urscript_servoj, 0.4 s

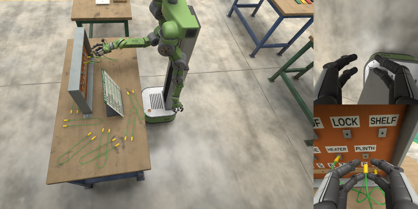R joints -18 -32 60 78 -17 -44 130, 630 -93 1032, 95 1 -30, 1 -100 -1, 22, tips 18 -19 146, 18 19 147, -18 9 143, -18 -9 143. L joints -17 -41 22 20 0 -20 -153, -147 275 491, -27 11 -96, 96 1 -27, 40, tips 18 28 147, 18 -28 147, -18 -28 147, -18 28 147. Torso joints 748. Base. Camera 340 1074 2112, -14 -48 -87, -99 14 8
servoj([-0.3179, -0.5587, 1.0501, 1.3564, -0.2990, -0.7645, 2.2774]) # right
rq_move(211) # right
set_thumb([0.018, -0.019, 0.146]) # right
set_index([0.018, 0.019, 0.147]) # right
set_middle([-0.018, 0.009, 0.143]) # right
set_ring([-0.018, -0.009, 0.143]) # right
servoj([-0.2969, -0.7153, 0.3755, 0.3452, -0.0084, -0.3521, -2.6691]) # left
rq_move(174) # left
set_thumb([0.018, 0.028, 0.147]) # left
set_index([0.018, -0.028, 0.147]) # left
set_middle([-0.018, -0.028, 0.147]) # left
set_ring([-0.018, 0.028, 0.147]) # left
set_torso([0.748])
set_base([0.000, 0.000, 0.0000])

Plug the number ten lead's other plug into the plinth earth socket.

servoj([-0.3115, -0.5346, 1.0472, 1.3345, -0.2901, -0.7658, 2.2680]) # right
rq_move(210) # right
set_index([0.018, 0.019, 0.146]) # right
set_middle([-0.018, 0.002, 0.140]) # right
set_ring([-0.018, -0.002, 0.140]) # right
rq_move(173) # left
set_index([0.018, -0.028, 0.146]) # left
set_middle([-0.018, -0.028, 0.146]) # left
set_ring([-0.018, 0.028, 0.146]) # left
set_base([0.000, 0.000, 0.0001])
